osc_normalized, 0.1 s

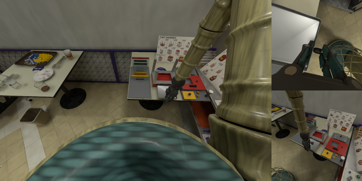R 538 -283 70, 0 0 -100, -100 6 0, 29. Base. Camera 123 1 767, 58 1 -81, 1 -100 0

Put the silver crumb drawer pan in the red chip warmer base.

[0.014, 0.002, -0.008, 0.000, 0.000, 0.000, 1.00, 0.000, 0.000, 0.000]
